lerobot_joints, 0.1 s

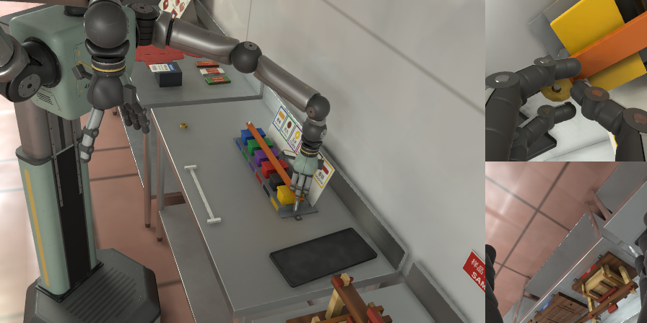R joints -14 146 35 102 -84 54 41, 455 -310 549, 0 0 -100, 0 100 0, 126, tips 0 -75 145, 23 74 147, 0 74 147, -23 74 147. L joints 81 28 -98 41 -73 8 25, 670 335 98, 2 -7 -100, -20 98 -7, 21, tips 0 12 143, 23 3 140, 0 -27 149, -23 4 140. Torso joints 820. Base. Camera 1033 -917 1101, -35 74 -58, 86 49 11
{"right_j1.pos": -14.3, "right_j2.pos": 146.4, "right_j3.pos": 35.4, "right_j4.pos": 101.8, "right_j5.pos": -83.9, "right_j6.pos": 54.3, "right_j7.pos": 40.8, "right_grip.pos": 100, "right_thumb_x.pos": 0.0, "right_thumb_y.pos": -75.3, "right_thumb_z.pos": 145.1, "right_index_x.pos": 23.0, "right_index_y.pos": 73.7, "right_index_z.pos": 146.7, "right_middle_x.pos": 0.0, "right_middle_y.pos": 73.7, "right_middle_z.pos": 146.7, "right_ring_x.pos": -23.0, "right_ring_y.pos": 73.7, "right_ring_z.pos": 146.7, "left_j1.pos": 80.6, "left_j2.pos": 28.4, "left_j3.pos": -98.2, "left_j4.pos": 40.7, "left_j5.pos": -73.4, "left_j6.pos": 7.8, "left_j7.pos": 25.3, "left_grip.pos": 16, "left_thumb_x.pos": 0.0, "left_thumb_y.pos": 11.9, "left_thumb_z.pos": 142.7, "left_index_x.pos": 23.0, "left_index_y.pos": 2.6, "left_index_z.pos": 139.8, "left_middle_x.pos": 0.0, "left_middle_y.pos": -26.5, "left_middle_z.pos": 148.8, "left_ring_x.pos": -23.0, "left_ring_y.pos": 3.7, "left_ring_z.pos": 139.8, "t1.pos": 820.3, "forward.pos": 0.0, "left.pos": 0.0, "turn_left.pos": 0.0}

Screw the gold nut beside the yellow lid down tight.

{"right_j1.pos": -14.2, "right_j2.pos": 146.3, "right_j3.pos": 35.3, "right_j4.pos": 101.8, "right_j5.pos": -83.9, "right_j6.pos": 54.2, "right_j7.pos": 40.8, "right_grip.pos": 100, "right_thumb_x.pos": 0.0, "right_thumb_y.pos": -75.3, "right_thumb_z.pos": 145.1, "right_index_x.pos": 23.0, "right_index_y.pos": 73.6, "right_index_z.pos": 146.8, "right_middle_x.pos": 0.0, "right_middle_y.pos": 73.6, "right_middle_z.pos": 146.8, "right_ring_x.pos": -23.0, "right_ring_y.pos": 73.6, "right_ring_z.pos": 146.8, "left_j1.pos": 81.8, "left_j2.pos": 25.7, "left_j3.pos": -102.7, "left_j4.pos": 36.8, "left_j5.pos": -73.1, "left_j6.pos": 12.1, "left_j7.pos": 11.8, "left_grip.pos": 5, "left_thumb_x.pos": 0.0, "left_thumb_y.pos": -11.6, "left_thumb_z.pos": 130.1, "left_index_x.pos": 23.0, "left_index_y.pos": 2.7, "left_index_z.pos": 139.8, "left_middle_x.pos": 0.0, "left_middle_y.pos": 13.1, "left_middle_z.pos": 131.8, "left_ring_x.pos": -23.0, "left_ring_y.pos": 3.9, "left_ring_z.pos": 139.8, "t1.pos": 820.4, "forward.pos": 0.0, "left.pos": -0.1, "turn_left.pos": 0.0}
